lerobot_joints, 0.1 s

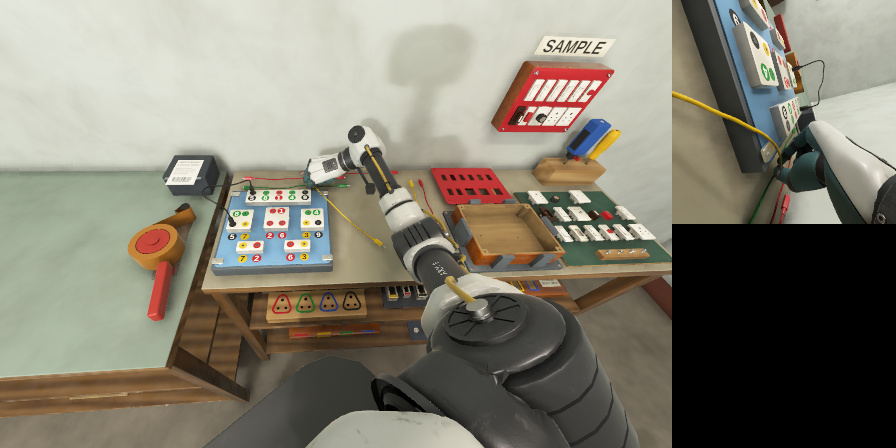R joints 39 37 68 80 -78 -101, 612 -394 30, 56 6 -83, 16 97 18, 0, tips 15 39 125, 16 56 126, 7 44 70, -10 40 62, -21 40 56. Torso joints 284. Base. Head -38 46. Camera 96 -54 578, 48 -42 -77, -61 -79 5
{"j1.pos": 39.3, "j2.pos": 36.8, "j3.pos": 67.8, "j4.pos": 80.2, "j5.pos": -77.6, "j6.pos": -101.0, "grip.pos": 0, "thumb_x.pos": 14.9, "thumb_y.pos": 38.9, "thumb_z.pos": 124.6, "index_x.pos": 16.0, "index_y.pos": 55.9, "index_z.pos": 125.8, "middle_x.pos": 6.6, "middle_y.pos": 43.7, "middle_z.pos": 70.0, "ring_x.pos": -10.1, "ring_y.pos": 40.3, "ring_z.pos": 62.4, "little_x.pos": -21.1, "little_y.pos": 39.6, "little_z.pos": 55.9, "t1.pos": 284.1, "forward.pos": 0.0, "left.pos": 0.0, "turn_left.pos": 0.0, "pan.pos": -37.9, "tilt.pos": 46.2}

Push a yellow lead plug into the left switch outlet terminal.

{"j1.pos": 39.6, "j2.pos": 37.5, "j3.pos": 69.5, "j4.pos": 80.4, "j5.pos": -78.3, "j6.pos": -99.1, "grip.pos": 0, "thumb_x.pos": 15.7, "thumb_y.pos": 44.5, "thumb_z.pos": 122.9, "index_x.pos": 16.9, "index_y.pos": 50.8, "index_z.pos": 124.0, "middle_x.pos": 6.6, "middle_y.pos": 43.6, "middle_z.pos": 69.9, "ring_x.pos": -10.2, "ring_y.pos": 40.3, "ring_z.pos": 62.3, "little_x.pos": -20.5, "little_y.pos": 39.5, "little_z.pos": 55.8, "t1.pos": 284.1, "forward.pos": 0.0, "left.pos": 0.0, "turn_left.pos": 0.0, "pan.pos": -37.9, "tilt.pos": 46.2}
